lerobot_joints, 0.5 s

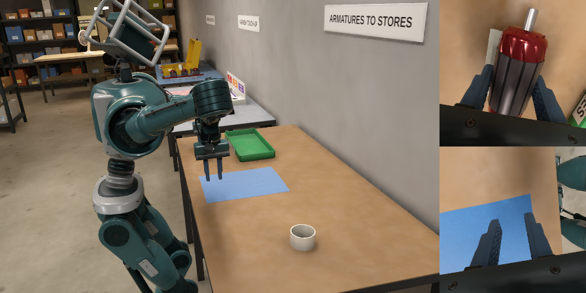R joints 122 45 -125 142 -85 66 0, 277 -164 96, 1 -1 -100, -100 0 -1, 30. L joints 33 68 -43 134 -109 97 147, 314 272 34, 0 -1 -100, 100 2 0, 48. Torso joints 418. Base. Camera 131 -1278 633, 14 92 -36, 98 -18 -6
{"right_j1.pos": 121.8, "right_j2.pos": 45.1, "right_j3.pos": -125.3, "right_j4.pos": 142.4, "right_j5.pos": -85.4, "right_j6.pos": 66.4, "right_j7.pos": -0.4, "right_grip.pos": 28, "left_j1.pos": 32.5, "left_j2.pos": 67.9, "left_j3.pos": -42.7, "left_j4.pos": 133.8, "left_j5.pos": -108.6, "left_j6.pos": 96.7, "left_j7.pos": 147.3, "left_grip.pos": 44, "t1.pos": 418.2, "forward.pos": 0.0, "left.pos": 0.0, "turn_left.pos": 0.0}

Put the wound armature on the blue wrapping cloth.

{"right_j1.pos": 121.6, "right_j2.pos": 45.2, "right_j3.pos": -125.5, "right_j4.pos": 142.5, "right_j5.pos": -85.9, "right_j6.pos": 66.3, "right_j7.pos": -0.2, "right_grip.pos": 28, "left_j1.pos": 46.7, "left_j2.pos": 59.4, "left_j3.pos": -45.9, "left_j4.pos": 133.9, "left_j5.pos": -101.5, "left_j6.pos": 107.2, "left_j7.pos": 144.2, "left_grip.pos": 32, "t1.pos": 419.8, "forward.pos": -0.1, "left.pos": -0.2, "turn_left.pos": 0.0}
